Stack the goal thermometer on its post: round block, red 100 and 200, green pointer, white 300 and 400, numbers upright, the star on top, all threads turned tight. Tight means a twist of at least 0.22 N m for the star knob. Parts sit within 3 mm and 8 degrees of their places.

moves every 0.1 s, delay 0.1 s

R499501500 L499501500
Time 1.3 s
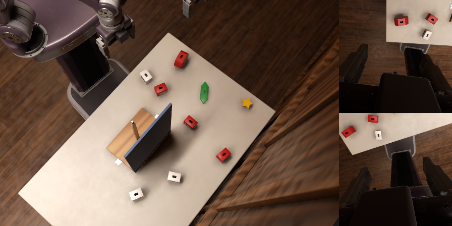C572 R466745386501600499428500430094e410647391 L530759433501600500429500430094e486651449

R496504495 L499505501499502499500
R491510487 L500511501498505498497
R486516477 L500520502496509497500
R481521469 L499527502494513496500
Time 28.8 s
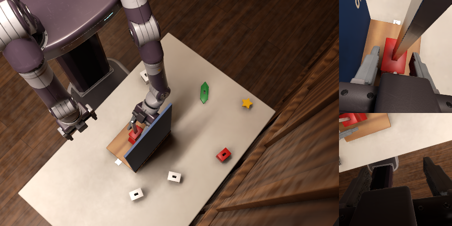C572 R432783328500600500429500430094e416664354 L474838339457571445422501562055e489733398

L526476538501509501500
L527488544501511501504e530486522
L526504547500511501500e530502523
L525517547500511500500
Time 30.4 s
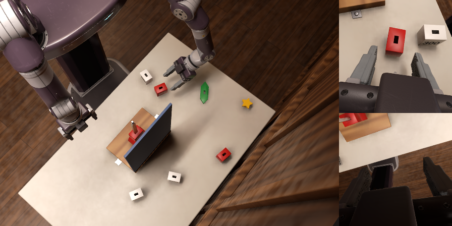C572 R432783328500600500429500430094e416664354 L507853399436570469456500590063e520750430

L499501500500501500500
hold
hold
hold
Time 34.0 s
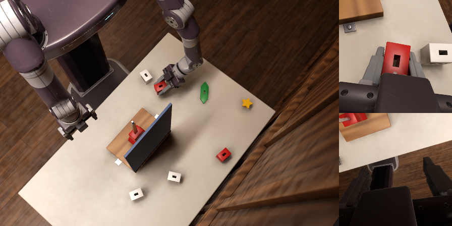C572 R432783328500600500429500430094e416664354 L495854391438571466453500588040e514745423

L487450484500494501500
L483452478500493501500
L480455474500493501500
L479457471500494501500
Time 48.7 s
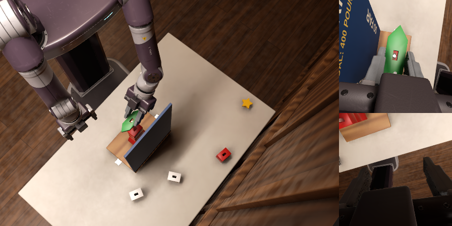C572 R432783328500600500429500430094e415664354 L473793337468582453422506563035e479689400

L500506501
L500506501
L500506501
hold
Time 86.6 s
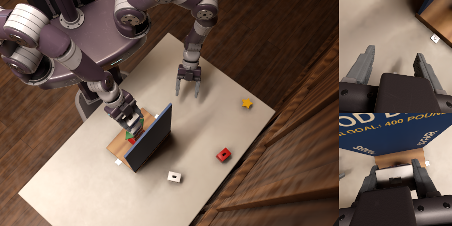C572 R476795335539586468437500422056e417689368 L527849382493571430401500510071e534740423

hold
hold
hold
R499506501
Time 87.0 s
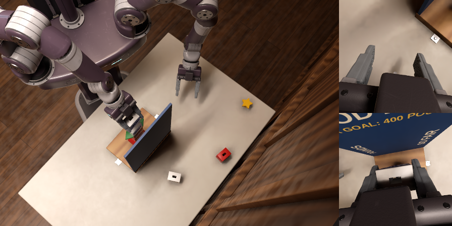C572 R476796335539586468437500422056e417690368 L527849382493571430401500510071e534740423

R499510501
R498512501
R498512501
hold
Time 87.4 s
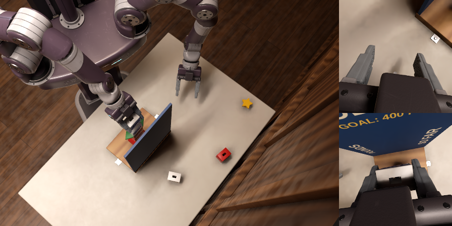C572 R476800336540586468437500422056e417694368 L527849382493571430401500510071e534740423

R497504501
R497502501
hold
R498503501
R498510501501500501500e508503496
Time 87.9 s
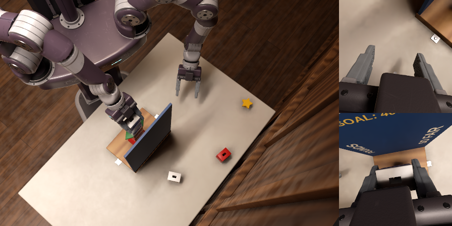C572 R476801335540586468437500422056e417695368 L527849382493571430401500510071e534740423

R498517500502500502500e512507494
R498519500e512508495
R499517500501500502500e508509497
R499512500
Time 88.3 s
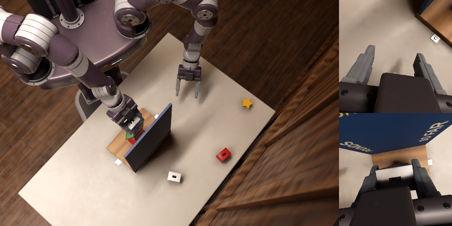C572 R476807335538587469437500422056e422698366 L527849382493571430401500510071e534740423

R499508500500500500515
R499504500
hold
hold
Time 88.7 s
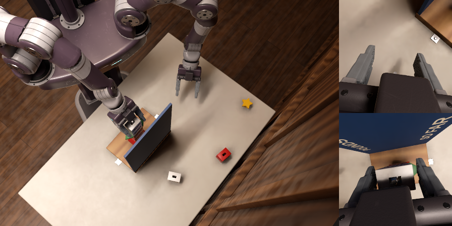C572 R476810335537588469437499422071e421701366 L527849382493571430401500510071e534740423

hold
hold
R495490504 L503501500501496500500
R490478508501499500500 L508501500503492500500
R484466512501496501500 L512501500504487500500
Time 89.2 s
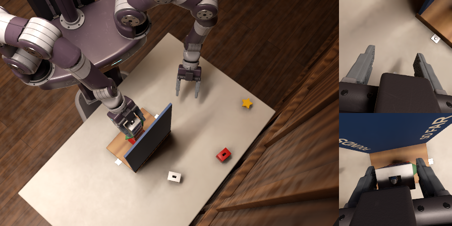C572 R475807336537588469437500422071e419696367 L528849382495572431400500507071e533739423

R479461513502493502500 L516501499505484500500
R471466505503488504500 L518501499506482500500
R465478494504484505500 L518501499506482500500
R460494480503484505500 L519502500506482500500
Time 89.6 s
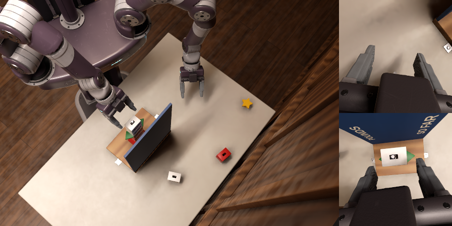C572 R465792340538590477448500415071e409681368 L535849382510577436401499484071e531736418

R458507471503487505500 L519502500506482501500
R456514467502495504500e490504482 L520501500506482502500
R456515465500503502500 L520501500507482502500
R457515466499511500500e492506484 L521501500507482502500
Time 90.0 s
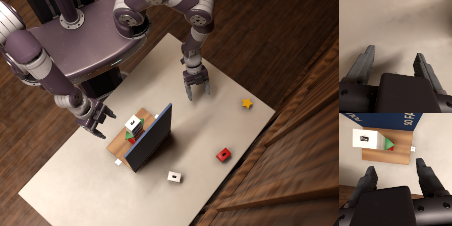C572 R448794327535592486460501408071e403683363 L543849382523582448409499458071e529733412

R459515469498516499500e492505484 L519502501506482503503
R462514472498519499500e492505486 L520501501506482503500
R466512475497520498500 L521501500506483504500
R468510478497520498500e492506493 L522501500506483504500
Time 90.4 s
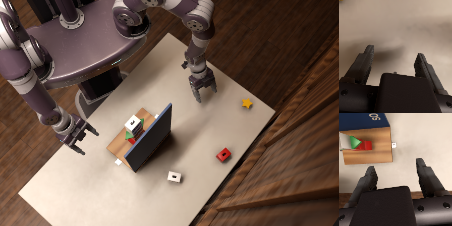C572 R433799315533591477441501419071e399687357 L551849382531587462423500436074e528731406

R470510480497520499500e494505491 L522501501506483505500
R473510481497519499500 L522501500506482506500
R475509482497518499500e494508497 L523501499505482506500
R479506486497515499500 L524500500505483506500
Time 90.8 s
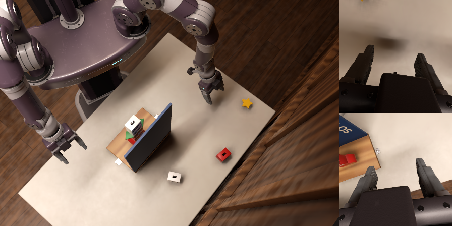C572 R421803306529589465421501438071e397690354 L561849382532592477441500419074e529730401

R484505490497512500500e497503497 L525501500505483507500
R490503494498508500500e498503499 L526501498504484508500
R493502496499505500500 L528500498504484508500
R496502498 L530500499504484509500
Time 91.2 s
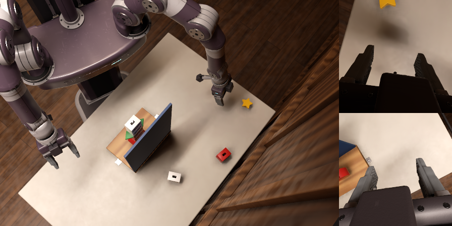C572 R416804302524588458413500450071e396691353 L571850381525596489463499407074e532732399

L533499499504484510503
L535500497503486511500
L536500497503487511500
L531501497502490510500
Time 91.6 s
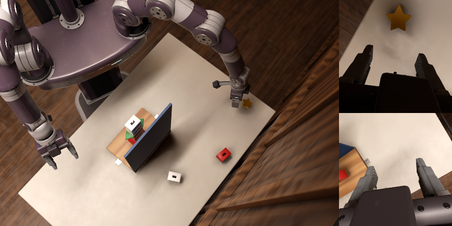C572 R415805302523588458413500451071e396691353 L585849381511599498484500401077e540740398

L524500498501494508500
L516500499501497505500
L510500499501498503500
Le498512502
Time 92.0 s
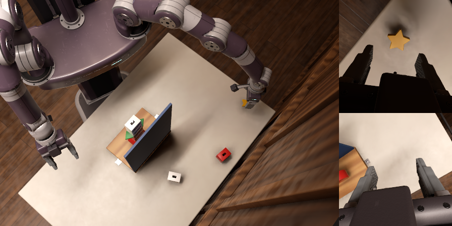C572 R415805302523588458413500451071e396691353 L595849380500600500492500400077e544749398

L501501500
hold
hold
hold
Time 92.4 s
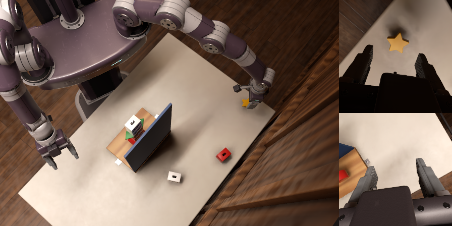C572 R415805302523588458413500451071e396691354 L596849380500600500493500400077e543751399

hold
L499511500
L499521499
L500529498
L501530497499500500493
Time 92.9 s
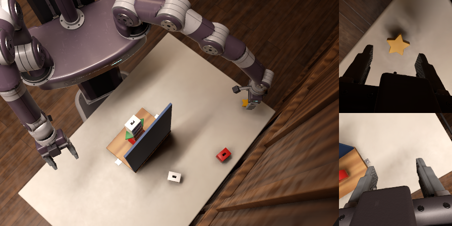C572 R415805302523588458413500451071e396691354 L596854379500600501493500400077e544758398

L500527498
L499520500500500499497
L499514500
L500510500
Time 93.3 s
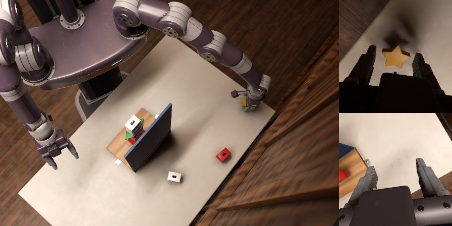C572 R415805302523588458413500451071e396691353 L596864379500600500493500400067e543768398

hold
hold
hold
L499501500500500500493
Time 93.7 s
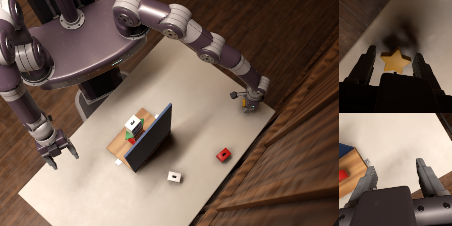C572 R415805302523588458413500451071e396691353 L596866379500600500493500400067e543770398

hold
L500501500500500500493
hold
L500500501500500500493
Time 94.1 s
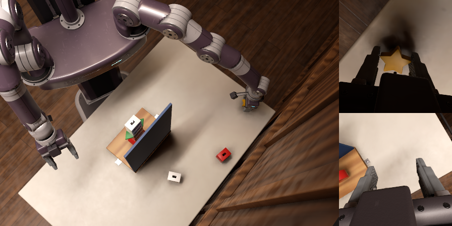C572 R415805302523588458413500451071e396691354 L596866379500600500493500400053e543770398

hold
L499501500500500500493
L499501500
hold
hold
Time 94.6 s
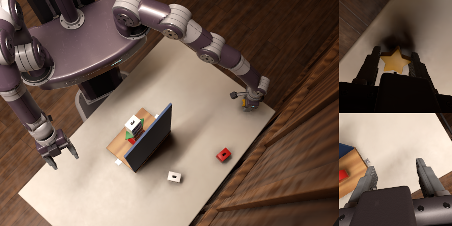C572 R415805302523588458413500451071e396691353 L596866379500600500493500400052e543770398

L500489500e505479498
L499476500500499500500e510459496
L495461500500497500500
L486455501500496500500
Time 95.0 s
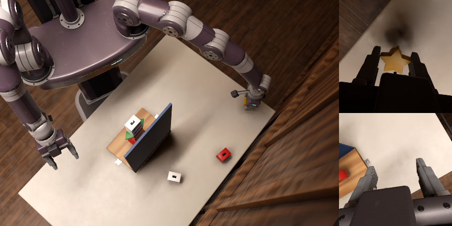C572 R416805302523588458413500451071e396691353 L595857379500600500495500400052e545756397

L475454501500496500500
L464460502500495501500
L454469502500495501500
L449476502500495501500
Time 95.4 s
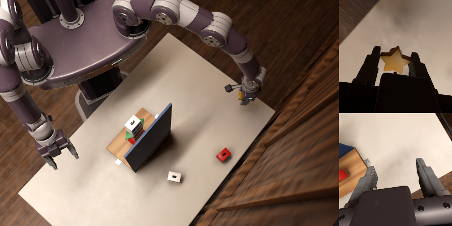C572 R415805302523588458413500452071e396691353 L582840379501600500502500400052e540731396

L446481503501495501500
L446483503501495502500
L445483503500496502500
L445483503500496501500
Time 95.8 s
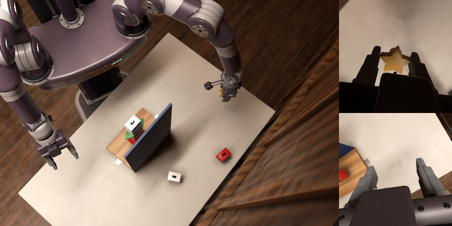C572 R415805302523588458413500452071e396691353 L560832379501600500508500400052e530715395

L446483503500496501500
L446483502500495501500
L446483502500495501500
L446483501500496501500
